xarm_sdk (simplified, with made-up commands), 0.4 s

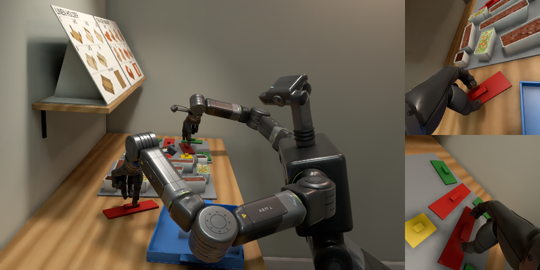R 548 -499 903, 1 0 -100, 34 -94 0, 68, tips 15 5 124, 24 88 126, 6 88 125, -10 41 66, -21 39 60. L 611 167 895, 0 0 -100, -64 77 0, 35, tips 15 -22 125, 24 -72 125, 6 -72 125, -10 -40 66, -21 -39 60. Base. Camera 306 1130 1365, 10 -96 -25, -99 -12 7
right.set_servo_cartesian([548.4, -499.2, 903.5, -180.0, -0.4, 19.7])
right.set_gripper_position(604)
right.move_thumb(15.0, 4.8, 124.5)
right.move_index(24.1, 87.9, 125.5)
right.move_middle(6.4, 88.1, 125.3)
right.move_ring(-9.7, 40.5, 65.8)
right.move_little(-21.5, 38.7, 59.8)
left.set_servo_cartesian([610.7, 167.2, 894.6, 179.9, 0.3, -140.3])
left.set_gripper_position(314)
left.move_thumb(15.2, -21.6, 124.5)
left.move_index(23.6, -72.4, 125.4)
left.move_middle(5.9, -71.8, 125.3)
left.move_ring(-9.7, -40.4, 66.2)
left.move_little(-21.3, -38.8, 60.0)
base.move(0.0, 0.0, 0.0)

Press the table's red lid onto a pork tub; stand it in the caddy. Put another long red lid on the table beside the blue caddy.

right.set_servo_cartesian([549.6, -497.1, 904.0, -180.0, -0.4, 19.7])
right.set_gripper_position(605)
right.move_thumb(15.4, 4.1, 124.5)
right.move_index(24.0, 88.1, 125.5)
right.move_middle(6.4, 87.9, 125.3)
right.move_ring(-9.8, 40.7, 65.0)
right.move_little(-21.3, 38.7, 59.9)
left.set_servo_cartesian([610.4, 167.9, 894.7, 180.0, 0.2, -140.3])
left.set_gripper_position(313)
left.move_thumb(15.3, -21.4, 124.6)
left.move_middle(5.8, -71.9, 125.3)
left.move_ring(-9.7, -40.4, 65.4)
left.move_little(-21.1, -38.8, 60.1)
